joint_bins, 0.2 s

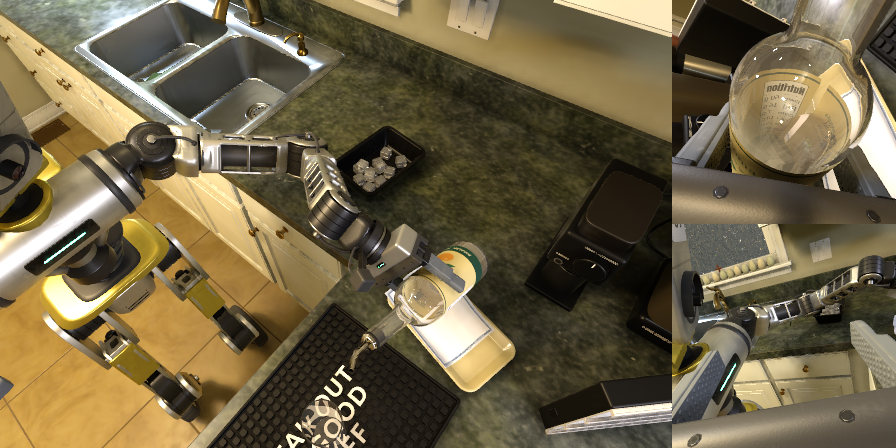R joints 62 36 -5 111 -46 84 -12, 308 -123 383, -23 97 -13, 97 22 -7, 110. L joints 61 50 -40 101 -149 77 -33, 619 341 181, 84 19 -50, -43 -31 -85, 75. Torso joints 397. Camera 688 65 770, -40 39 -83, 76 65 -6

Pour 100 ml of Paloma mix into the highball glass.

128 128 128 128 128 128 128 255 137 117 113 127 114 142 119 149 128
